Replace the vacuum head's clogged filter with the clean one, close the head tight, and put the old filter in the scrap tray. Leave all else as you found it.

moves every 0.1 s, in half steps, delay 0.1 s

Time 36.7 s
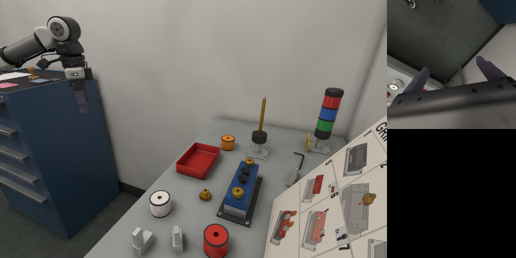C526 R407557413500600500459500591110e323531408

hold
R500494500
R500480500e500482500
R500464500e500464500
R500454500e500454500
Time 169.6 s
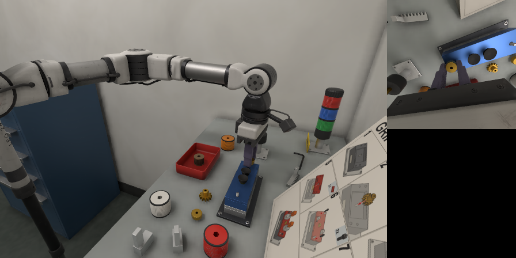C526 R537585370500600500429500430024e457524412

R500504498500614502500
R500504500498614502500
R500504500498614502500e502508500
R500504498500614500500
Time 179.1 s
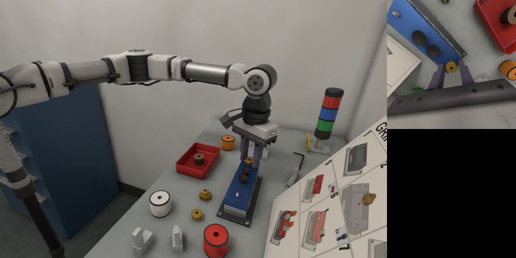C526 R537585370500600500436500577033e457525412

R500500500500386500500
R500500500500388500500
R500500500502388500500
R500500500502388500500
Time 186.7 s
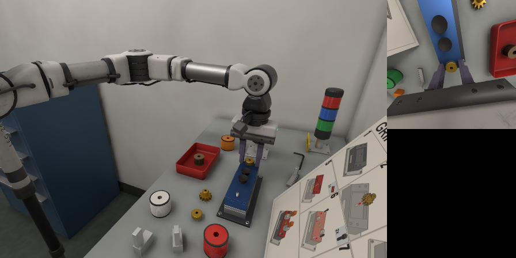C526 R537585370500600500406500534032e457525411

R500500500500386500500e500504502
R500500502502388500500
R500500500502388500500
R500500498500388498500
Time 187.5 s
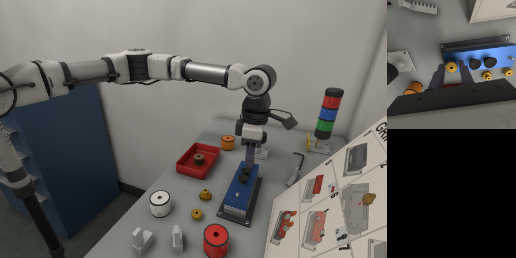C526 R537585370500600499487499401032e457524412

R500500500502388500500
R500500500500386500500
R500500500500386500500
R500500500500388500500
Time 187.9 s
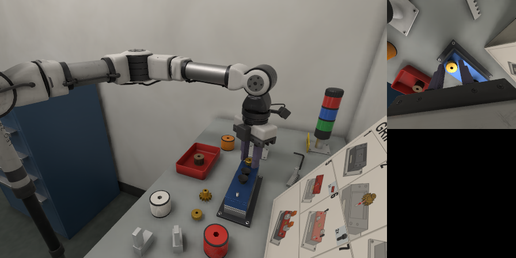C526 R537585370500600500556500417032e457525412

R500500500500388500500
R500500500502388500500
R500500500502394500500
R500500500500432500500
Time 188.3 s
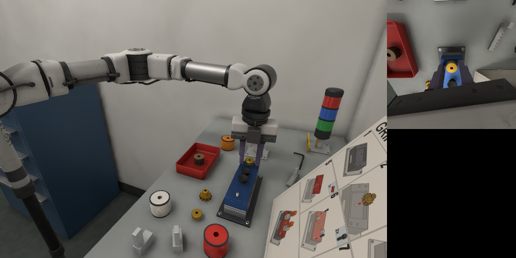C526 R537585370500600500600500496032e457524411

hold
hold
R500500500500500500467
hold
hold
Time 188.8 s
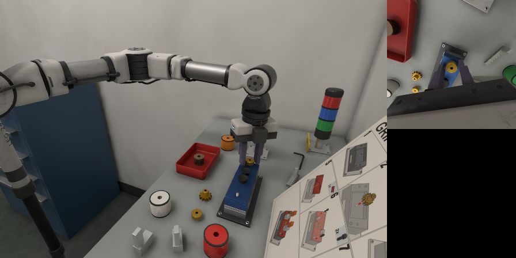C526 R537585370500600499599500517032e457524412

hold
hold
hold
R500500500500508500500
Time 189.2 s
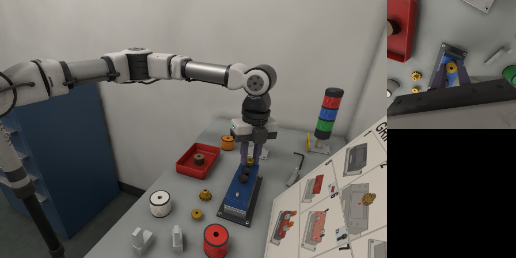C526 R537585370500600499599500517025e457524412

R500500500500548500500
R500500500500588500500
R500500500500608500500
R500500500500612500500
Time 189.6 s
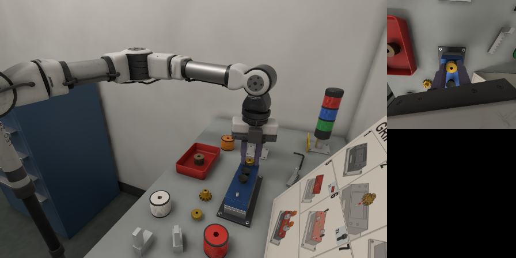C526 R537585370500600500596500473025e457524412

R500500500500614500500e500510502
R498500500498614500500
R498500500498614500500
R498500500500612502500
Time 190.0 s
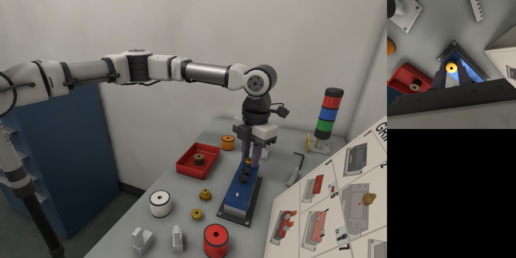C526 R537585370500600500544500410025e457525412

R498500500500612502500
R498500500500614502500
R498500502498614500500
R498500502498612502500
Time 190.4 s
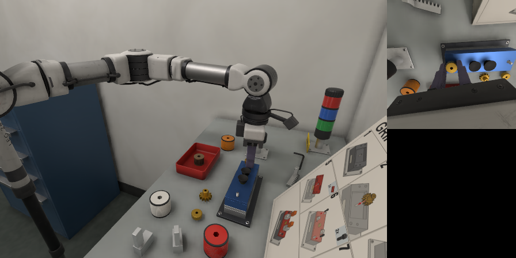C526 R537585370500600500453500412025e457525412

R498500502500612502500
R498500502500612502500
R500500502500614502500e500506502
R500500502500614502500
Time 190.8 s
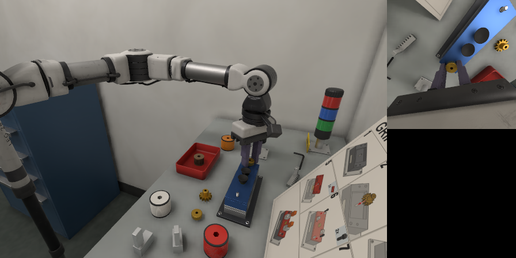C526 R537585370500600500403500475025e457525412

R500500502500612502500
R500500502500612502500
R500500502500612500500
R500500502500614500500
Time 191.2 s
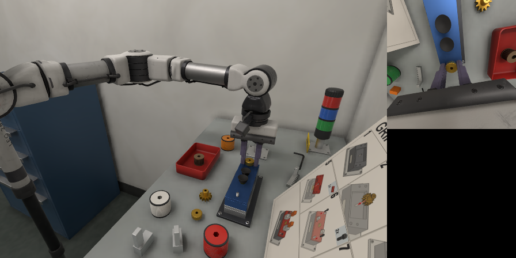C526 R537585370500600500417500555025e457525412

R500500502500614502500
R500500502500612502500
R502500502500612500500e502506500
R502500500500606500500
